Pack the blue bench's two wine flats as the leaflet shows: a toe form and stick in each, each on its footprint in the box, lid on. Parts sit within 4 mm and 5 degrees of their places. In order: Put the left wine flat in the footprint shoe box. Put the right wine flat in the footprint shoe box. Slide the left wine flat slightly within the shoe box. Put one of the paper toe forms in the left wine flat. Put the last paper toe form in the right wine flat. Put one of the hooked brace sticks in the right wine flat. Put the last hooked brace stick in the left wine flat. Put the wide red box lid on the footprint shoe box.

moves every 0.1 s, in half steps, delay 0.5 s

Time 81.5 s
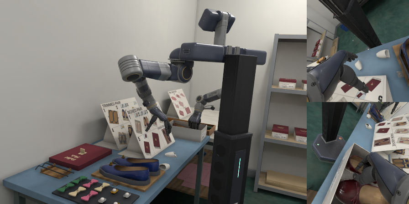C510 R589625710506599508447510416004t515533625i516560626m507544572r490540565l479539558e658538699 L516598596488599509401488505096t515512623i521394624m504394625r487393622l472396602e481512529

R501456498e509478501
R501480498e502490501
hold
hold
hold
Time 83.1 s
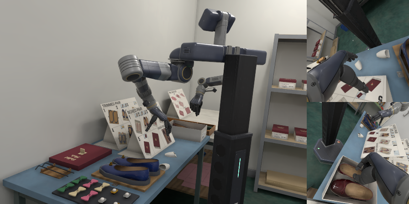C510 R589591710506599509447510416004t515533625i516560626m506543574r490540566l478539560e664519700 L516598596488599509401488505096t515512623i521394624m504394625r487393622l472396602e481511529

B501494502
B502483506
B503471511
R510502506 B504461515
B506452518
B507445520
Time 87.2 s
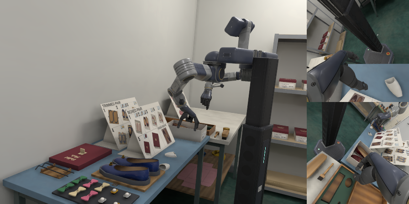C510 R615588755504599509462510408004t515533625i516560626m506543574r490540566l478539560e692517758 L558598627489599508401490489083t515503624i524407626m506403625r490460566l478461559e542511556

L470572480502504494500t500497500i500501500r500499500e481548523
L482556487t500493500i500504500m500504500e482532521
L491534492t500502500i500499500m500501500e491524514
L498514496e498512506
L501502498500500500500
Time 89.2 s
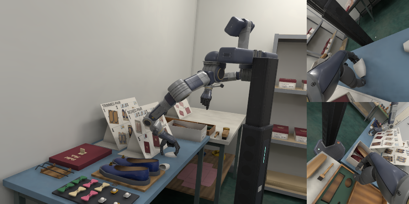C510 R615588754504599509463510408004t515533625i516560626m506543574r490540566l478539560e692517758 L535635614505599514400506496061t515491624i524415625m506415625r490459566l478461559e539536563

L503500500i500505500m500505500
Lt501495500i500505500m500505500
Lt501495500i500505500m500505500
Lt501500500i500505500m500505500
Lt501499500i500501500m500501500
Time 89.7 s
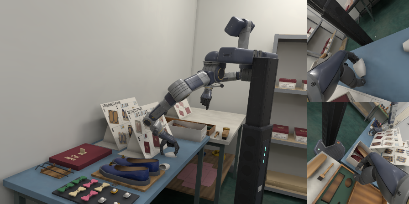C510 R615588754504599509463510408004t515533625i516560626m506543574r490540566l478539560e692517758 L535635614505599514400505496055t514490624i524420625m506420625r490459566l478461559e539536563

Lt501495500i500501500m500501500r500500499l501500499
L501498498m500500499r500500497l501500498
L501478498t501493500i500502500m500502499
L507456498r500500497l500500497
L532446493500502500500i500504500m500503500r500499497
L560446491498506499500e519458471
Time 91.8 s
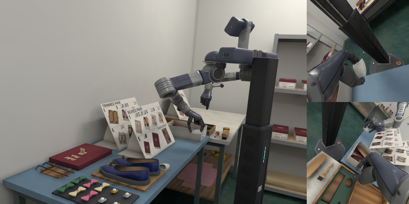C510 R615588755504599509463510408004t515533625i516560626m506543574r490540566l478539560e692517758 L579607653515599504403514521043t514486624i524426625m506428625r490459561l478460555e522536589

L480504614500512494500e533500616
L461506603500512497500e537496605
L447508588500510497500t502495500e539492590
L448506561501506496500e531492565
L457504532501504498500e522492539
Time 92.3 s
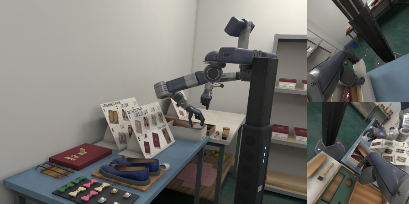C510 R615588755504599509463510408004t515533625i516560626m506543574r490540566l478539560e692517758 L584606685521598499408520533043t514486624i523426625m506428625r490459561l478460555e520544627

L474502512
hold
hold
hold
Lt499495500m500501500
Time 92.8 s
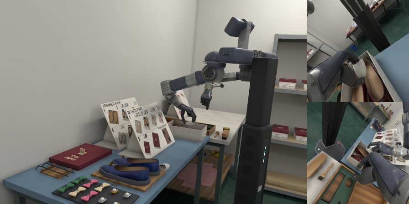C510 R615588755504599509463510408004t515533625i516560626m506543574r490540566l478539560e692517758 L575608708525597496412525540044t515486624i523426625m506428625r490459561l478460555e530543653

hold
L497500495
L495500493
hold
hold
hold
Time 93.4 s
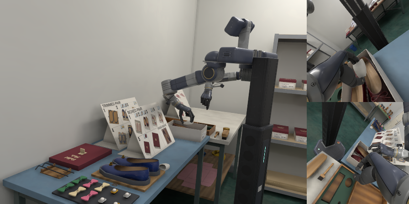C510 R615588755504599509462510408004t515533625i516560626m506543574r490540566l478539560e692517758 L571608710525597496412524541044t515486624i523426625m506428625r490459561l478460555e531542655

L505522497495502503500
L508548496491502508500
L505564497494502508500
L503568497
L500564497e533522523
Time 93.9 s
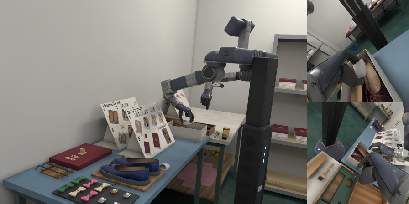C510 R615588755504599509462510408004t515533625i516560626m506543574r490540566l478539560e692517758 L571608710524597496412524541044t514486625i523426625m506428626r490459561l478460555e531542654

L498554496
L500538497t501494499i500502500m500501499
L501524496500500500500
L501510496
hold
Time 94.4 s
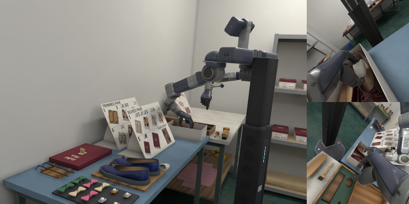C510 R615588755504599509462510408004t515533625i516560626m506543574r490540566l478539560e692517758 L572623710521597491412523541044t514486625i523426625m506428626r490459561l478460555e538547659

hold
L500498497
Lt501497500
Lt500499500i500501500m500501500
Lt500501500i500499500m500499500
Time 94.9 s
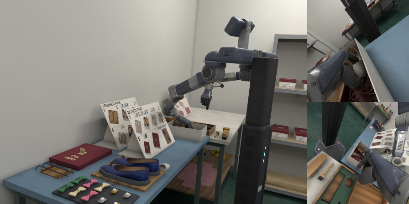C510 R615588755504599509463510408004t515533625i516560626m506543574r490540566l478539560e692517758 L572631709521597491412523541043t514485624i524426626m506428625r490459561l478460555e543551662

Lt500502500i500497500m500497500
Lt500503500i500496500m500496500
Lt500504500i500495500m500495500
Lt500505500i500493500m500492500r500500502l500500502
Lt501504500m500493500l501501503
Lt501504500l501502503
Lr500500502l501501503
Lt501503500r500500502l500500502
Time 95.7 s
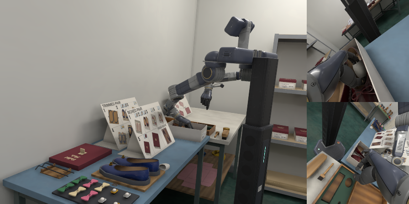C510 R615588755504599509462510408004t515533625i516560626m506543574r490540566l478539560e692517758 L572631709520597491412522541049t514488624i524423626m507425625r490459561l478460555e543551662

Lr500500502
Ll500500501
Lr500501501
L500500497502500501500r500501501
L500496497505500510500
L501490496507500519500
L504486495510500522500t500499500
L505488494512500523500t500497500
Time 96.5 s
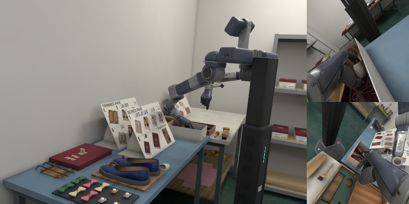C510 R615588755504599509462510408004t515533625i516560626m506543574r490540566l478539560e692517758 L572631710520597491411522541059t515491624i524417626m507417625r490459565l479461559e543551662

L504488495512500523500e472474487
L504488495510500522500e477470493
L504488495510498522500
L504488495512498523500
L505488494511500525500
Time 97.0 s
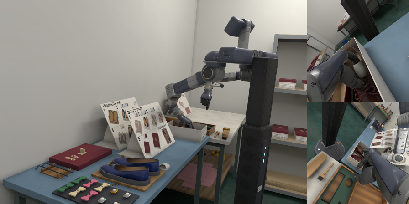C510 R615588755504599509463510408004t515533625i516560626m506543574r490540566l478539560e692517758 L571629710509600496410509542061t515493624i524417626m507417625r490460566l479461560e537548658

L504488495511500525500
L505490497510500522500
L504492495510500522500
L500494497509500518500
L493496499507500514500
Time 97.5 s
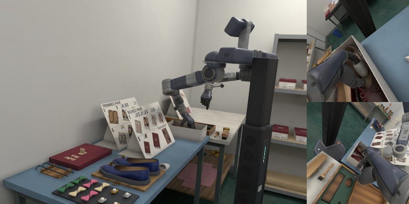C510 R615588755504600509462510408004t515533625i516560626m506543574r490540566l478539560e692517758 L572627710486599507410485541058t515490624i524417626m507417625r490460566l479461560e531541655

L485498503
L485500503e500494503
L489502501
hold
hold
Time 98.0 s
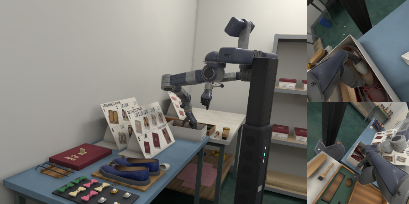C510 R615588755504599509463510408004t515533625i516560626m506543574r490540566l478539560e692517758 L572624709466593516415463538058t515490624i524417626m507417625r490460566l479461560e530535657

hold
hold
L494500500500498500500
L488502505500496500500
L485502506
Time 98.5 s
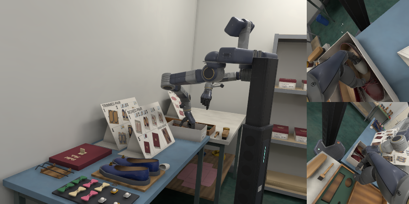C510 R615588755504599509462510408004t515533625i516560626m506543574r490540566l478539560e692517758 L569624711463592517417460538058t515490624i524417626m507417625r490460566l479461560e529533658

L485502503500498500500
L485500503500496500500
L485500506
L483502504502498501500
L486502504
L492500501500498500500
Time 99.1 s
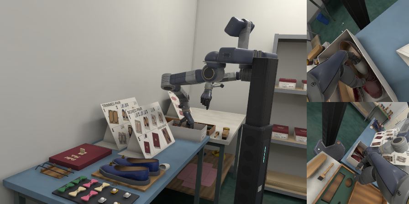C510 R615588755504599509463510408004t515533625i516560626m506543574r490540566l478539560e692517758 L566625712463592516416460536058t515490624i524417626m507417625r490460566l479461560e529534657

hold
hold
hold
hold
hold
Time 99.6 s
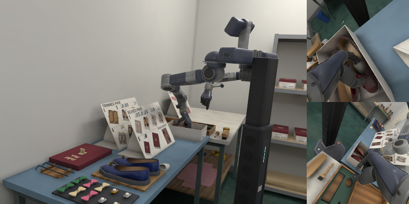C510 R615588755504599509462510408004t515533625i516560626m506543574r490540566l478539560e692517758 L562625714462591516415459534058t515490624i524417626m507417625r490460566l479461560e529535657

L501498498
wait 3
L493500499
L487500502
L486500504
L486500504
L485500503
L486500501
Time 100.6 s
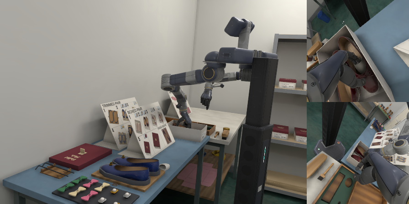C510 R615588755504599509462510408004t515533625i516560626m506543574r490540566l478539560e692517758 L562625714463591515415460534058t515490624i524417626m507417625r490460566l479461560e529535657

L492500501
hold
L500498497
Le502494507
hold
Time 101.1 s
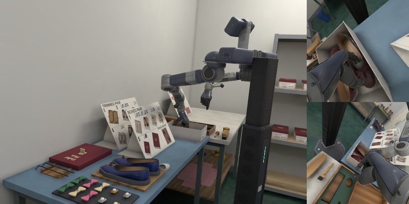C510 R615588755504599509462510408004t515533625i516560626m506543574r490540566l478539560e692517758 L558626716463592515415460534058t515490624i524417626m507417625r490460566l479461560e529535657

hold
L493500499500502500500
L485500503500506500500
L483500504
L483500504
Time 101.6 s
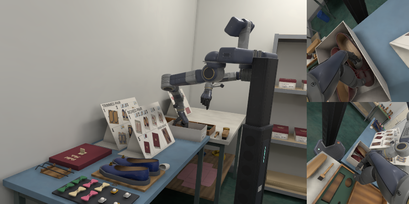C510 R615588755504599509463510408004t515533625i516560626m506543574r490540566l478539560e692517758 L557626716463591515415460534058t515490624i524417626m507417625r490460566l479461560e529535657

L483500504
L487500502
L494498500502498501500
L498498499
L500498497500500500500
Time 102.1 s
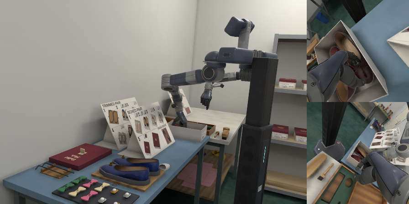C510 R615588755504599509462510408004t515533625i516560626m506543574r490540566l478539560e692517758 L554626717463592516416460536058t515490624i524417626m507417625r490460566l479461560e530535657

hold
hold
L505498494
L512492492
L524480487
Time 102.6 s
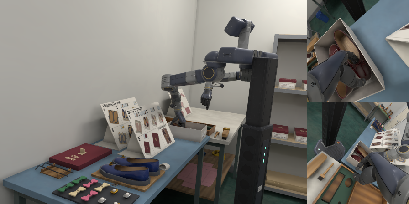C510 R615588755504599509462510408004t515533625i516560626m506543574r490540566l478539560e692517758 L552626718463591516416459535058t515490624i524417626m507417625r490460566l479461560e530535657

L535462483
L537430484e487456500
L535404483e483438496
L535394474e482438490
L538394464e481440482
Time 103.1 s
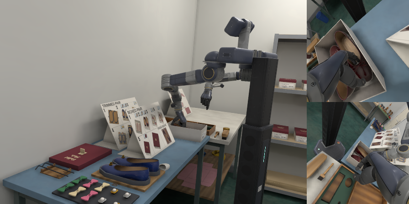C510 R615588755504599509462510408004t515533625i516560626m506543574r490540566l478539560e692517758 L554625717463591516416460536058t515490624i524417626m507417625r490460566l479461560e530535657

L544400454e484444481
L552406444e487448478
L560420435e491452482
L564434433
L553454443
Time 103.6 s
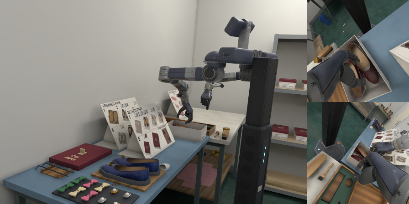C510 R615588755504600509462510408004t515533625i516560626m506543574r490540566l478539560e692517758 L564602712463591516416459536058t515490624i524417626m507417625r490460566l479461560e525522655

L538470458
L518486479
L506496492
hold
hold
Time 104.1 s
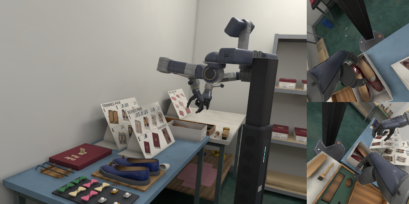C510 R615588755504599509462510408004t515533625i516560626m506543574r490540566l478539560e692518758 L579581696463591516416459536058t515490624i524417626m507417625r490460566l479461560e522508650

hold
B499504499
B498511498
B496519496
B494527495
B493535494
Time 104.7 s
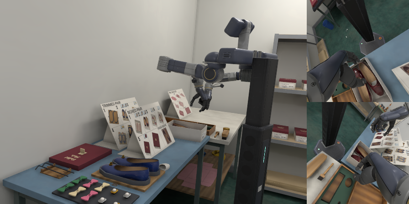C510 R615588755504599509463510408004t515533625i516560626m506543574r490540566l478539560e692518758 L582578693463591516416459536058t515490624i524417626m507417625r490460566l479461560e522506650

B491542493
B490547492
B489552490
B488557489
B487562489
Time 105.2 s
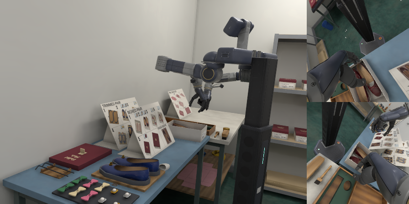C510 R613588749504600509461510408004t515533625i516560626m506543574r490540566l478539560e689518751 L579578687463591516416460537058t515490624i524417626m507417625r490460566l479461560e518506644

B487565489
B487567488
B486569487
B486569487
B486568487
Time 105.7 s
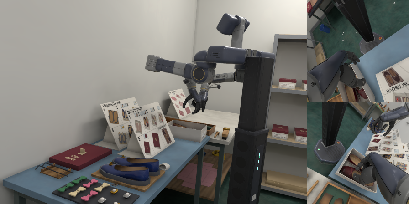C510 R602588730504599509459510409004t515533625i516560626m506543574r490540566l478539560e677518727 L567578669463591517417459539058t515490624i524417626m507417625r490460566l479461560e503506626

B487567488
B487565488
B487561489
B488557490
B489552491
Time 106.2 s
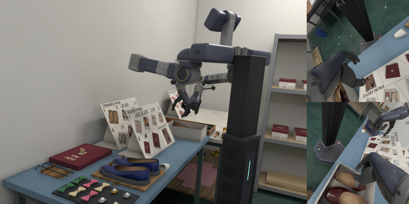C510 R583588698505599509454510412004t515533625i516560626m506543574r490540566l478539560e660518694 L545578639464591519419460543058t515490624i524417626m507417625r490460566l479461560e481507602

B490547491
B492540492
B494533494
B495526496
B496518497
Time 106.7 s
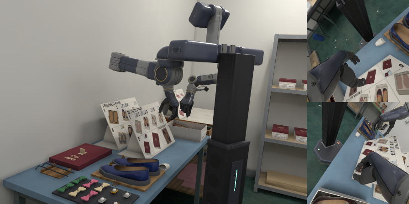C510 R567588673505599509451510414004t515533625i516560626m506543574r490540566l478539560e642518664 L526578616465591521421460546058t515490624i524417626m507417625r490460566l479461560e459507580

B497510498
hold
hold
hold
hold
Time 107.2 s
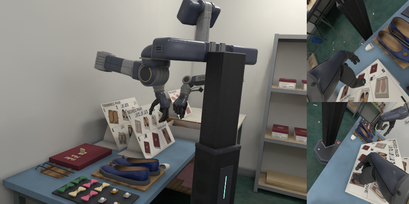C510 R554588656506599509448510415004t515533625i516560626m506543574r490540566l478539560e630518647 L511578600466591522423460549058t515490624i524417626m507417625r490460566l479461560e446507567

hold
hold
hold
hold
hold
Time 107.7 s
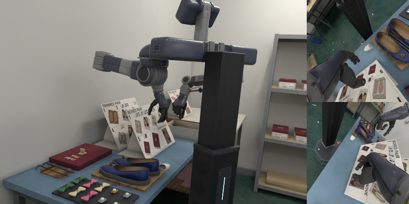C510 R553588654506599508448510415004t515533625i516560626m506543574r490540566l478539560e629518645 L511578598466591522423460549058t515490624i524417626m507417625r490460566l479461560e444507566

R499502497 L499502497
R499512497e496514502 L499514497e500514500
R499528497e497532501 L499530497e500532500
R499542497e497544501 L499542497e500544500
R499550497e497548501 L499550497e500550500
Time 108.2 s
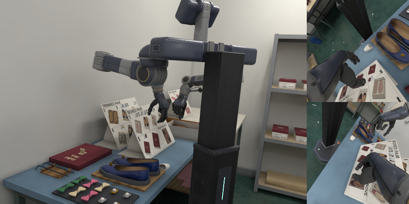C510 R553588654506599508448510415004t515533625i516560626m506543574r490540566l478539560e629518645 L511578598466591522423460549058t515490624i524417626m507417625r490460566l479461560e444507566

R499550497e496550502 L499550497e500550500
R500546496e497548501 L500546496e500548500
R500538496e497542501 L500538496e500542500
R500524496e499532502 L500526496e500532500
R499508497e499516502 L499510497e499516497
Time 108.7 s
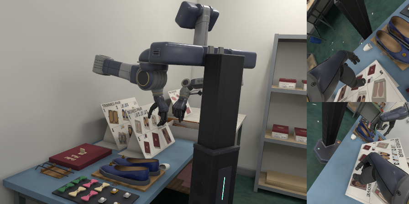C510 R553594654506599508448510415004t515533625i516560626m506543574r490540566l478539560e629524645 L511584598466591522423460549058t515490624i524417626m507417625r490460566l479461560e444512566

hold
hold
hold
hold
Ri500501500
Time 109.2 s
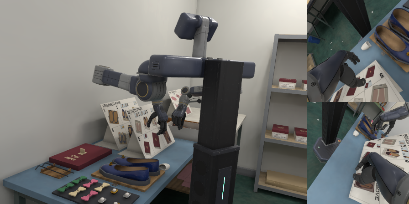C510 R553605654506599508448510415004t515533625i516560626m506543574r490540566l478539560e629535645 L511595598466591522423460549058t515490624i524417626m507417625r490460566l479461560e444524566

Rt500493502i500509502m500500507
Rt500478502i500524502m499506525
Rt500464501i503533501m498530545
Rt500462497i506532498m499551543
Rt500473496i508524496m501556526
Rm502534507
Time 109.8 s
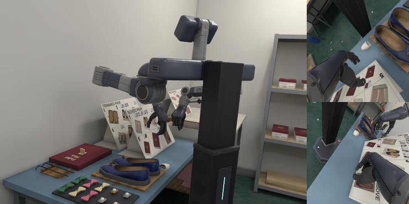C510 R553606654506599508448510415004t515533625i516561626m506543574r490540566l478539560e629536645 L511596598466591522423460549058t515490624i524417626m507417625r490460566l479461560e444524566

Rm502518500
hold
Rt500505501i500494501m500494500 L498494496501496498500
Rt500512502i500488501m500489500 L490480489505488496500
R492498493t500513501i500487501m500489500 L479466481508476491500
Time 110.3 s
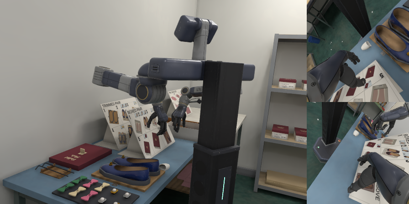C510 R553606654506599508448510415094t515490624i522602625m505596626r490540566l478539560e629536645 L511596598466591522423460549058t515490624i524417626m507417625r490460566l479461560e444524566

R471494485502500504500t500513500i500489500m500489500 L461456468512462484500
R448490469503500511500t500510500i500491500m500490500 L447454457513454478500e441492365
R431492440508500521500t500502500i500499500m500498500l501500499 L437458449514450476500
R428496413511500528500t500502500i500501500m500499500l501500500e505520496 L434462447514448476500
R439500394509500528500t500502500i500501500m500499500e506520494 L431464443513446478500
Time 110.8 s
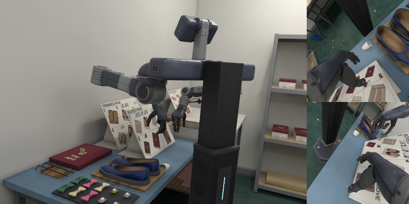C510 R553606654506600508448510415086t515495625i524596626m506596626r490540566l478539560e629536645 L509593597467592522419460543058t515490624i524417626m507417625r490460566l479461560e443524563

R453508384503500523500t500507500i500496500m500495500r500500499l500500499e498520499 L428466441511446481500
R465516379496500514500t500511500i500494500m500494499r500500497l500500497e483524506 L425468439510444487500
R472520379490500506500t500499500i500501500m500499500r500500499l500500499e470520515 L422468440508442491500
R481526379487500502500t500498500i500499500r500500501l500500501e457516518 L418468438507440492500
R488532379489500498500e446518521 L418468435506440494500
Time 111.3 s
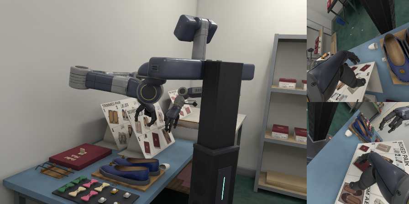C510 R537605640489598515447507416068t515505625i524589626m506589626r490540566l479539560e628539645 L494582585477595521403477497058t515490624i524417626m507417625r490460566l479461560e429524525

R495536379493500500500 L417466432506442494500
R500540382 L416464434506444494500e589550420
R507542390498500503500 L420462439506448494500e553608469
R510542401e475598476 L429464444506456494500e522628506
R510534424500502504500e493594465 L445470456503466495500e508588518
